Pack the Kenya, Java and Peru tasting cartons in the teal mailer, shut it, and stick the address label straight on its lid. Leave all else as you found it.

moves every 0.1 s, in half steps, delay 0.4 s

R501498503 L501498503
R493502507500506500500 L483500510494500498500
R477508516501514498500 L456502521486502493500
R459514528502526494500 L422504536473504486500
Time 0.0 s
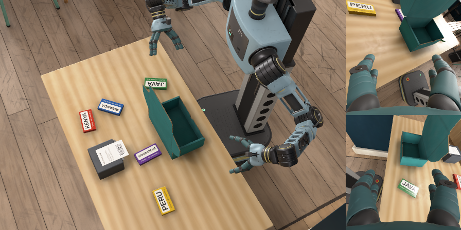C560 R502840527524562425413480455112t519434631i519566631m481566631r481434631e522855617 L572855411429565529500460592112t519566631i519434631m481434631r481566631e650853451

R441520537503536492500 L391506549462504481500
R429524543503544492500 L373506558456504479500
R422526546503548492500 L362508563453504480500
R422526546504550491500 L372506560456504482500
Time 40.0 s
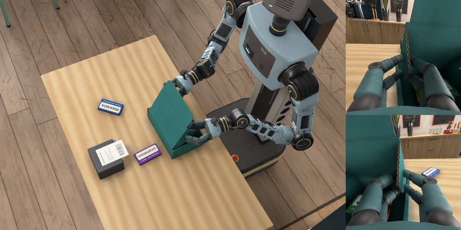C560 R501857477420514442442506582000t519491631i519505630m481506631r481493631e567880575 L526857430406514468467494594000t519507631i519494630m481493630r481507630e649877445

R503502499
L501504503
hold
Rt500510496i500488494m500485493r500515493
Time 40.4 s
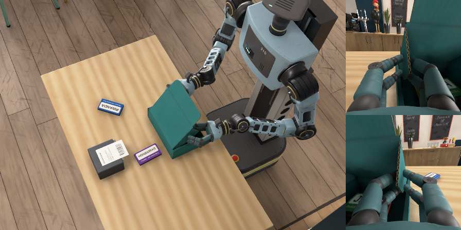C560 R503861477419499441441504581000t519491631i519505630m481506631r481493631e574880579 L527860431405498468468496595000t519507630i519494630m481493630r481507630e654878457

Rt500503499i500496498m500495498r500505498
R503498499t500499500i500501500m500501500r500499500
R504498501t500497500i500503500m500503500r500497500 Li500514493m500516492
R505498503t500495500i500504500m500505500r500495500
R507498505t500484500i500518500m500519499r500483499
R512496508t500477500i500531499m500530498r500476499
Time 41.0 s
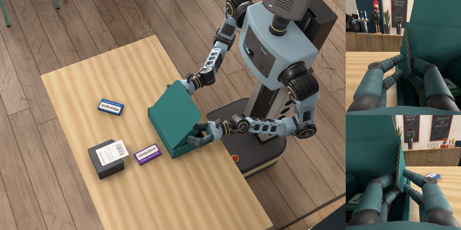C560 R504861477419498441441504581000t519491631i519506630m481506631r481492632e575881579 L528860431405498468468496595000t519507630i519494630m481493630r481507630e654878458

R532492517t500482500i500525499m500528497
R551488528500498500500i500512499m500512499
R554482537498486499500i500502500m500501500r500496500
R541474543496472499500m500496501e479476590
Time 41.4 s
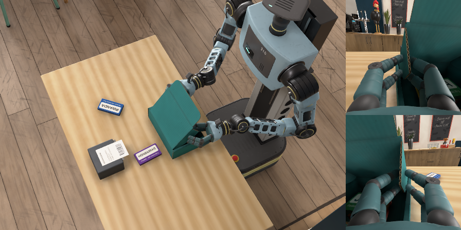C560 R504861477419498441441504581013t519484631i519513631m481515632r481485632e575881579 L527860431405498468468496595000t519507630i519494630m481493630r481507630e654878458

R519472542494460498500
R503470538492452497500
R491468535492450497500e418442602
R480462532492450497500e414432594
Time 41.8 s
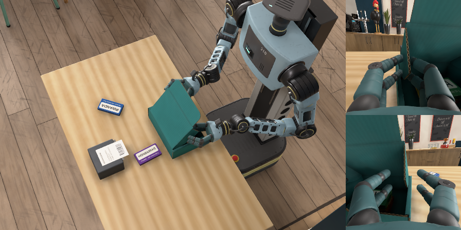C560 R510859480420498440440504580053t519466631i519535630m481537630r481466631e579880583 L527861431405498468468496595000t519507630i519494630m481493630r481507630e654878458

R461444529496454499500e397418580
R441424525500460500500e373396568
R424404516508478503500 Lt500487493i500513494m500515493r500483491
R412394505515496503500
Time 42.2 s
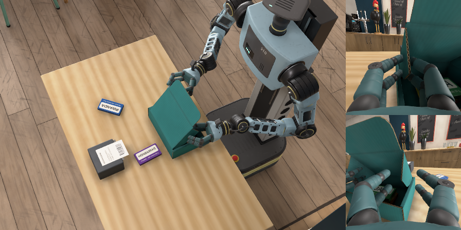C560 R512855486436497423423508564053t519466631i519535631m481534631r481466631e569873600 L527861431405498468468496595000t519507630i519494630m481493630r481507630e654878458

R409388491524512504500
R414392477532518507500
R434406465538510504500
R457424456544498503500
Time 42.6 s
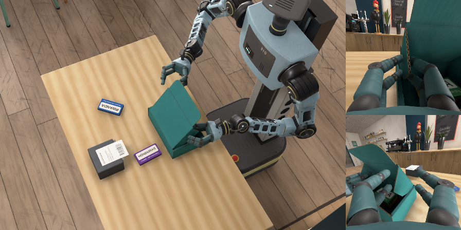C560 R507848489453496412412509546053t519466631i519535631m481534631r481466631e551860611 L527861431405498468468496595000t519507630i519494630m481493630r481507630e654878458

R482444452546484500500
R501460450546476497500
R512472450542470495500
R521480451539466493500
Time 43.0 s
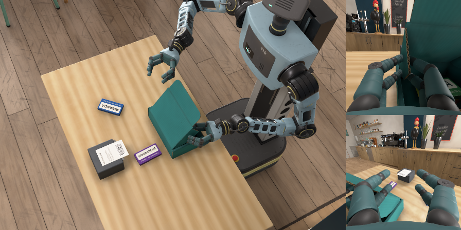C560 R493831488450505414414501550053t519466631i519535631m481534631r481466631e532845607 L527861431405498468468496595000t519507630i519493630m481493630r481506630e654878458

R526486452537464492500
R530490453537462489500
R533494452537462489500e469458428
R534496453536460490500e474462424
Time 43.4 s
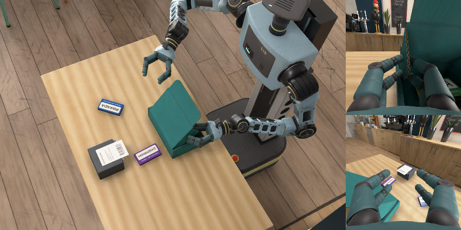C560 R489823479457528414410489541053t519466631i519534631m481534631r481466631e521833598 L527861431405498468468496595000t519507630i519493630m481493630r481506630e654878458

R534498453534460489500e478462419
R536500452534460489500
R537502453534462489500
R537502453533462491500
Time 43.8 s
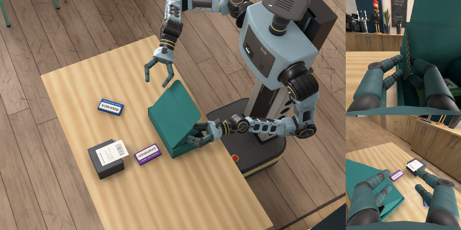C560 R493822472476547415403487521053t519466631i519534631m481534631r481466631e515826588 L527861431405498468468496595000t519507630i519493630m481493630r481506630e654878458

R539502454533462491500
R538502456533462491500
R538502456534462489500
R541504455532462488500
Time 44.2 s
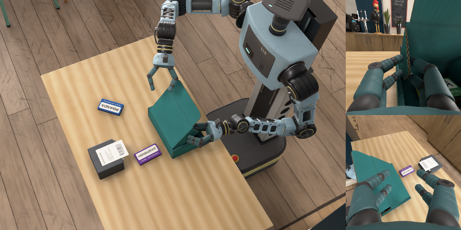C560 R498822465496563422400491498053t519466631i519534631m481534631r481466631e512820575 L527861431405498468468496595000t519507630i519494630m481493630r481506630e654878458

R544504457532462488500
R546506461531464490500
R546506468527468492500
R545508480522476496500
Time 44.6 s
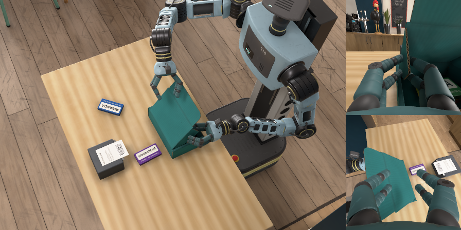C560 R504823458514576436403499477053t519466631i519534631m481534631r481466631e512815560 L527861431405498468468496595000t519507630i519494630m481493630r481506630e654878458

R541514494514484497500
R537518506
R533528515
R532534517
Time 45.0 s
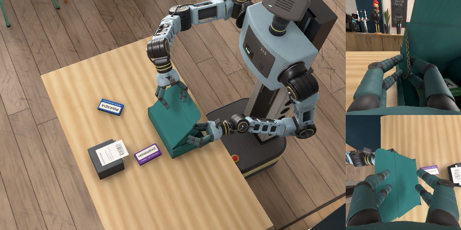C560 R510824452529583452409509461053t519466631i519534631m481534631r481466631e517809544 L527861431405498468468496595000t519507630i519494630m481493630r481506630e654878458

R528542516r500499500 Li500512495r500483490
R523546513r500498500
R518548510494500508500r500497500e487526533
R513548509489500519500e486526539 Lm500518491r500484491
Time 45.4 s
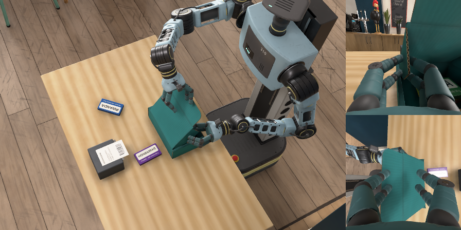C560 R517827451534586461413514453053t519466631i519534631m481534631r481467631e518809541 L527861431405498468468496595000t519507630i519494630m481492630r481506630e654878458

R508546506484500530500r500497501e484520548 L502496501500500500500
R503542502480500537500e486522541
R497536498483500532500
R493534495486500524500
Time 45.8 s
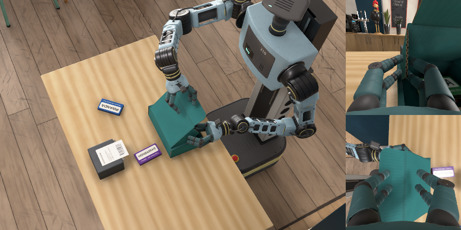C560 R520833453534586461413513453053t519466631i519534631m481534631r481467630e516814544 L527861431405498468468496595000t518507630i519494629m481491631r481505630e654878458

R492526497r500500501
R494514498497500505500
R499500502503500492500r500501501 Lm500520490r500485492
R503486502509500480500
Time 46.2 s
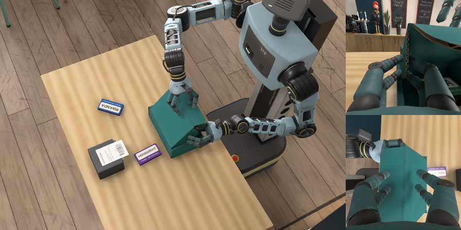C560 R521839453520587454412495453053t519466631i519534631m481534631r481465631e514816551 L527861431405497468468497595000t518507630i519494630m481491631r481505630e654878459

R503474502517500468500r500502500
R502468501520500463500r500502500
R502474501516500470500r500502500
Rr500502500
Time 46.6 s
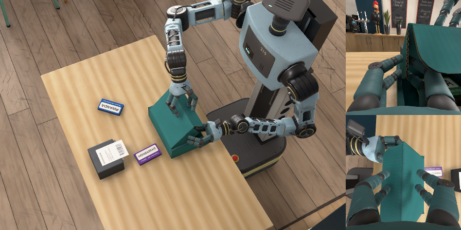C560 R520842453516586452412491453053t519466631i519534631m481534631r481464631e514818552 L527861431405497468468497595000t518507630i519494630m481491631r481505630e654878458

Rr500502500
Rr500502500
hold
hold
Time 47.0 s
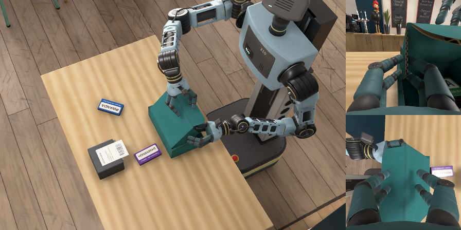C560 R520838453531586461412510453053t519466631i519534631m481534631r481465631e516816546 L527861431405498468468497595000t518507630i519493630m481491631r481505630e654878458

Lt500493497i500506497m500510495r500493496
L503498502t500499500i500500499m500499500r500499500
L505498503t500502500i500498500m500498500r500502500
L507498505t500504500i500496500m500496500r500504500
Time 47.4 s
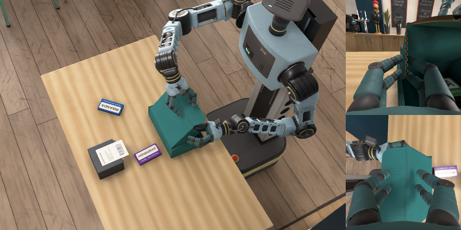C560 R520837453535586462413514453053t519466631i519534631m481534631r481466631e516815545 L527861431405498468468497595000t518507630i519493630m481491631r481505630e654878458

Rr500501499 L508498506t500511500i500489501m500490500r500513500
L513498506t500516500i500483500m500484499r500519500
L529496510i500486501m500488500r500515501
L549494517t500507501
L568492525
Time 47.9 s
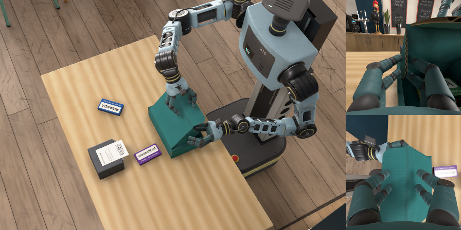C560 R520837453534586462413514453053t519466631i519534631m481534631r481467631e516815545 L528861431405498468468496595003t518510630i519490630m481488631r481507630e654878458

Rr500500501 L578490524r500502500
L572488501500502507500
L555488470499506512500
R507506505500504500500r500499500 L528488427499508519500
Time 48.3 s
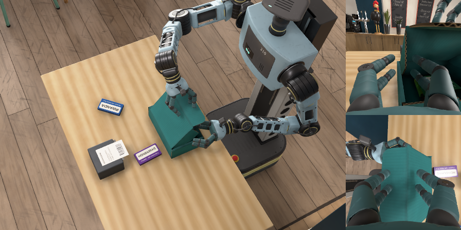C560 R520837453535586462413514453053t519466631i519534631m481534631r481467631e516815545 L533860433405498468468496595034t518525631i519475631m481475631r481524631e658877460

R512514508499508502500 L503488393499510523500
R518524512497506505500r500498500 L485486371499510526500
R523528516495504511500 L471486361501510523500
R528530516490502518500 L456490366502508511500
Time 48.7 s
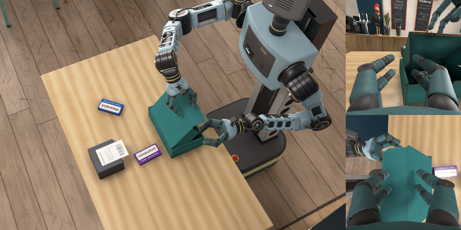C560 R521837453534586462413514453053t519466631i519534631m481534631r481467631e516815545 L542859434405496469469495595035t518526631i519474631m481474631r481526631e669871465

R528530516489500524500 L442496376505506496500
R528532516486500527500 L437502404506502477500
R524530514486500527500 L438510435508498464500
R519522511489500519500 L442514468507494454500
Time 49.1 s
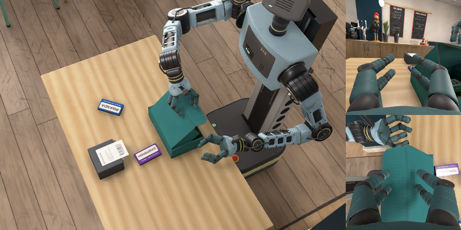C560 R522840454531586460411512456053t519466631i519534631m481534631r481466631e515818548 L541857416405484475476492597035t518526631i519474631m481474631r481526631e667871452

L449518489506492448500e459408372
R507504505497498505500 L453520502506492446500
R501502503 L459520506506494446500
L464518507507494447500
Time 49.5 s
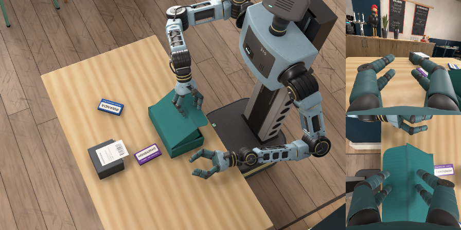C560 R526845456518587453410495456053t519466631i519534631m481534631r481466631e513820554 L530858399403493477478491597035t518526631i519474631m481474631r481526631e659867431

L468514507507496447500
L469510506509496448500
L470506508509498448500
L470502508512500447500
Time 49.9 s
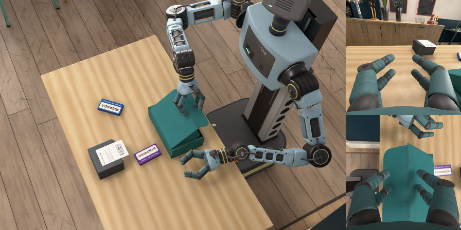C560 R527846457515586452411491456053t519466631i519534631m481534631r481466631e513821556 L523861399405517474473494596035t518526631i519474631m481474631r481526631e652854413

L472498510512502447500
L472494510513502449500
L473490508512504450500
L474488506514504451500
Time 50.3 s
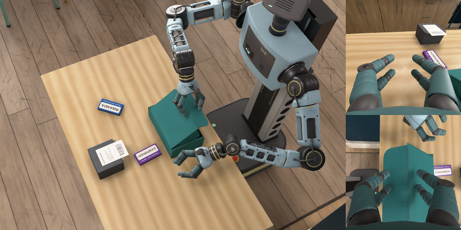C560 R527846457515586452411491456053t519466631i519534631m481534631r481465631e513821556 L518864399415546473469498595035t518526631i519474631m481474631r481526631e642846405

Rr500501500 L477486506514504451500
L478484504514504451500
L481484504516504452500
L483484503514502459500
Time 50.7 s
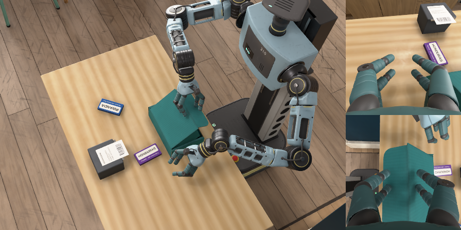C560 R527846457515586452411491456053t519466631i519534631m481534631r481465631e513821556 L513864400431569477469500595035t518526631i519474631m481474631r481526631e628844404

L488486504511502466500
hold
L498492503
Rr500502500 Le490490500
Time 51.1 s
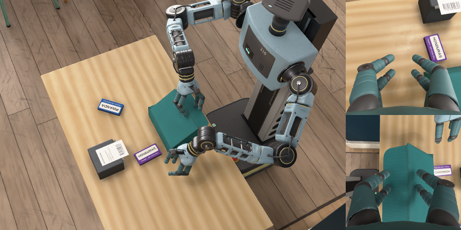C560 R527846457515586452411491456053t519466631i519534631m481534631r481465631e513821556 L510863400450586485471500596035t518526631i519474631m481474631r481526631e612840406

hold
hold
L502498501500500500500
hold
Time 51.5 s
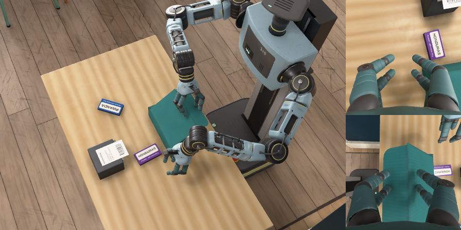C560 R527846457516586452411491456053t519466631i519534631m481534631r481465631e513821556 L509861400461591489472500596035t518526631i519474631m481474631r481526631e604836408

L498500506
L488502521
Rr500502500 L475504543
L458508568
L446510589
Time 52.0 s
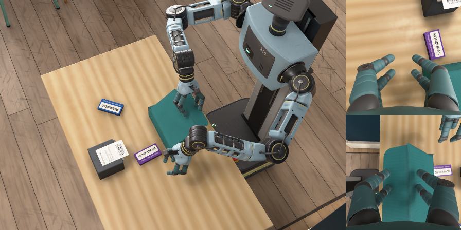C560 R527846457516586452411491456053t519466631i519534631m481534631r481466631e513821556 L509861400461591489472500596035t518526631i519474631m481474631r481526631e603835407

L437510602
L435510608500500500500
L441514607e438496552
L453518601
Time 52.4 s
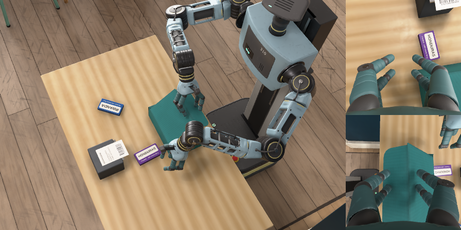C560 R527846457516586452411491456053t519466631i519534631m481534631r481466631e513821556 L505862407461591489472500596035t518526631i519474631m481474631r481526631e600836409

Rr500503500 L475524580
R502500501499500502500 L496528558
R500504500495500511500 L514524539
R498508499491500520500 L522514525
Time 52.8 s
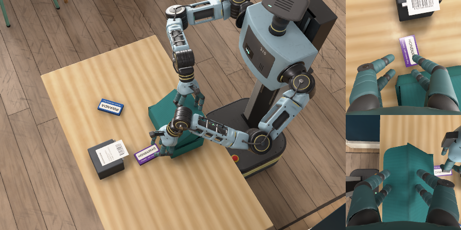C560 R527846457516586452411491456053t519466631i519534631m481534631r481466631e513821556 L495865423462592489472500596035t518526631i519474631m481474631r481526631e590836417

R497514498486500527500e496500519
R495518497485500529500e496500519 L512500508
R489520495487500525500
R485522494490500518500
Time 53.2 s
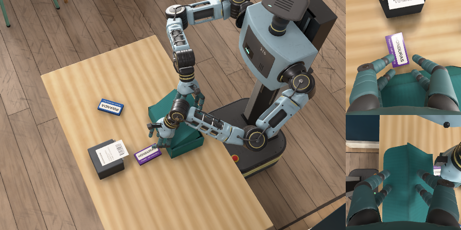C560 R527846457515586451411490456053t519466631i519534631m481534631r481466631e513821557 L494868431461591488472500596035t518526631i519474631m481474631r481526631e587838421

R481524492r500505500 Lr500502501
R480524491 Lr500503501
R481524492r500506499
R486524493
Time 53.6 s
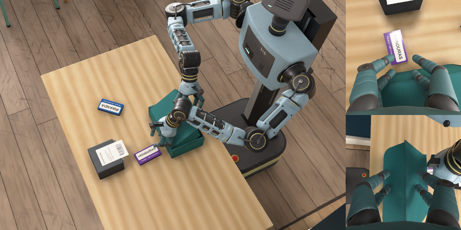C560 R526849456503584446413475457053t519466631i519534631m481534631r481464631e513821559 L495869433461591489472500596035t518526631i519474631m481474631r481524631e588839420

R491518496500500500500 Lr500503500
R494512498r500505500
Lr500504500
hold
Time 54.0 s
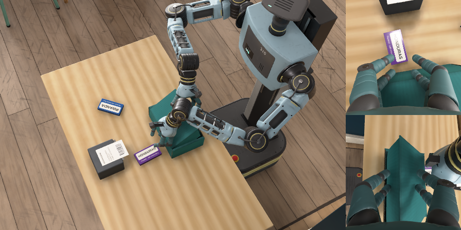C560 R523852455500583444414471458053t519466631i519534631m481534631r481465631e513823560 L495869433461591489471500596035t518526631i519474631m481474631r481525631e588839420

hold
R508510506494500513500
R516518509489500524500r500506500
R519526511485500533500 Lr500504501
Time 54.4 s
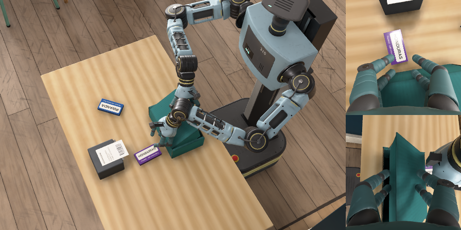C560 R522854454500583444414471458053t519466631i519534631m481534631r481466631e513824560 L495869433461591489471500596035t518526631i519474631m481474631r481525631e588839420

R519528511481500535500
R516528509485500529500r500504501
R514524507491498516500m500498500
R511518505502498497500m500497500r500502501
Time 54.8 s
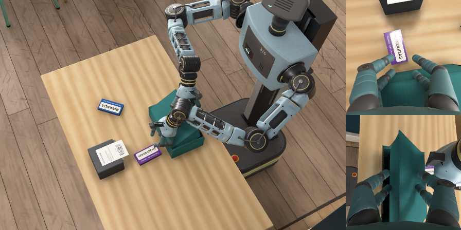C560 R523856455494581442416464459053t519466631i519534631m481535631r481467631e513824561 L495869433461591489471500596035t518526631i519474631m481474631r481525631e588839420

R509516504509500480500m500496500r500502500 Lr500504500
R506512502515500467500m500495500r500502500
R504512501519500462500m500494500r500502499
R503510499516500470500m500493500
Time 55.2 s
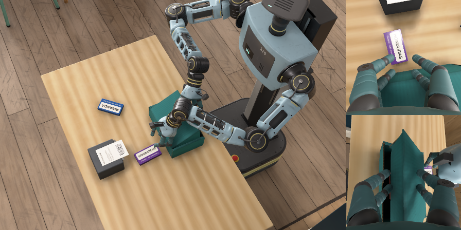C560 R525859456483575436422450462053t519466631i519534631m481537631r481468632e513827564 L496869433461591489472500596035t518526631i519474631m481474631r481526631e588839420

Rm500492500
R502504501504500491500r500506499
Rm500492500
Rr500506499
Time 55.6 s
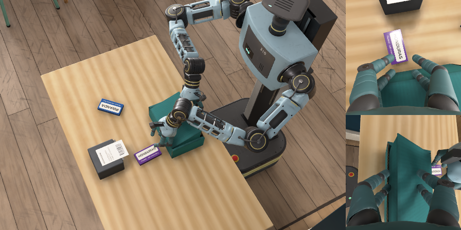C560 R526861456495581442416465458053t519466631i519534631m481537631r481464632e513827563 L496869433461591489472500596035t518526631i519474631m481474631r481526631e588839420

Rm500492500r500506499
R502504501501500496500r500507499 Lr500503501
R502506501507500486500m500491500e500496493
R500510500513500475500
R498512499517500465500m500490500r500507499
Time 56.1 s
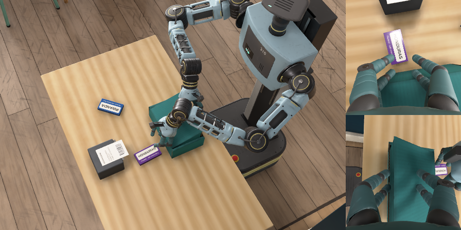C560 R526861456499583444414470458053t519466631i519534631m481536631r481464631e513827562 L496869433461591489472500596035t518526631i519474631m481474631r481526631e588839420

R497514498519500462500
R497514498519500462500r500507499
R495514497518500464500m500491499 Lr500502500
R495514497517500465500r500508499
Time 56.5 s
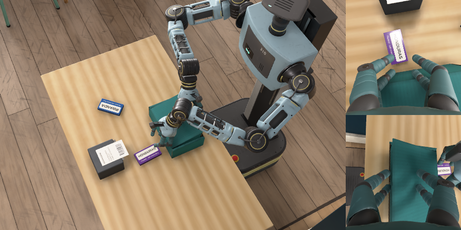C560 R526862456504584447413477457053t519466631i519534631m481535631r481465631e513827561 L496869433461591489472500596035t518526631i519474631m481474631r481527631e588839420

R497512498514500469500r500506499 L500496500
Rr500498500 L493474495r500501500
R501504503m500497500r500495501 L483450493497502501500
R493486507503504492500m500498500 L474436492487510501500r500499500
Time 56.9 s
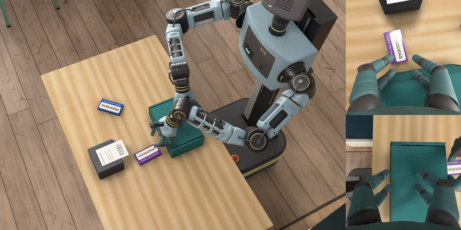C560 R525864456520587455410498456053t519466631i519534631m481531631r481469631e514828557 L496869433461591489472500596035t518526631i519474631m481474631r481527631e588839420

R481464514499508494500m500498501 L473438494476518503500r500498500
R451448529494520498500m500499501 L473452496466524503500
R422444546489530502500m500504501r500499500 L475468497461528504500
R400450560487540505500m500505500e485482582 L474482499458530505500
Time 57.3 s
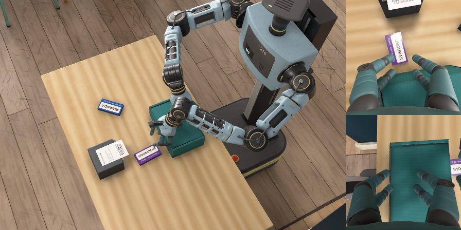C560 R524864456528586458411508456053t519466631i519534631m481530630r481469630e515828554 L495866432461591489472500596035t518526631i519474631m481474631r481528631e587838421

R387458566484544506500 L474492499458532505500
R383460565484546506500 L475494497458532505500
R387464563485544507500 L476496496459532503500
R402468554488538507500 L478496497458530505500
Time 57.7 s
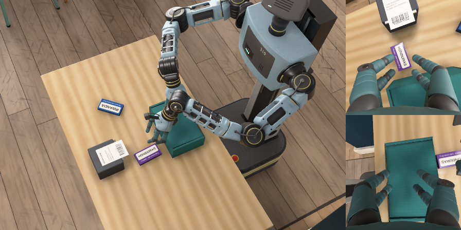C560 R518858459526585454407508463053t519466631i519534631m481530631r481467631e514826559 L490858431458589480482514597035t518526631i519474631m481474631r481526631e584833422

R422476543489530505500 L478498497458530505500e498490499
R451484529492520504500 L478498497459530506500
R474492516 L476498496461532504500
L476498496461532504500
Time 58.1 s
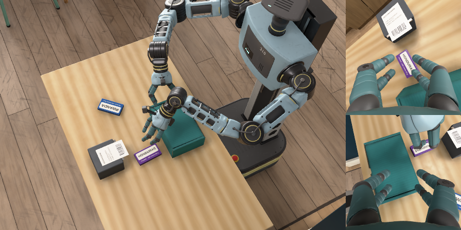C560 R500852468511581443401503486053t519466631i519534631m481534631r481466631e512825572 L486857430452582468498535594035t518526631i519474631m481474631r481526631e582831423

R499498502 L476496496459532503500
L476496496458532505500
L478498497458532505500
L478498497458532505500
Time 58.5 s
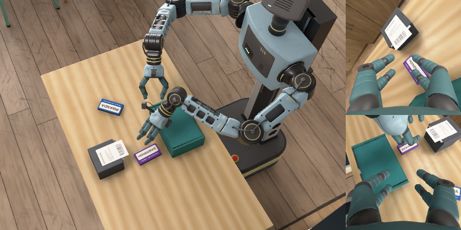C560 R490848474501579438400500499053t519466631i519534631m481534631r481466631e513824578 L481856430443571459513557581035t518526631i519474631m481474631r481526631e582830422

L476498496461530504500
L477498494461530504500
L477498494461530504500
L477498494459532503500
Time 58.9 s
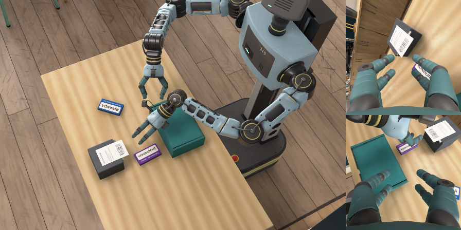C560 R489848474500579438400500499053t519466631i519534631m481534631r481466631e513824579 L477856429434560455524574563035t518526631i519474631m481474631r481526631e583829422

L479498495461530504500e506492492
L481498496465526505500
L485498497473522504500
L492498497482514502500
